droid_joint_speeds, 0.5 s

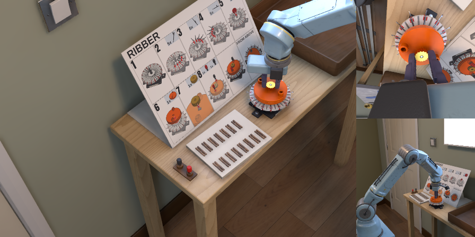R joints 24 38 33 98 -42 60 -122, 586 -12 845, 1 0 -100, 81 59 1, 23. Torso joints 397. Camera 4 796 1887, 51 -40 -77, -69 -72 -8

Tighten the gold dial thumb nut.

[-0.36, -0.09, -0.48, 0.00, 0.39, -0.09, 1.82, 1.00, 0.000]
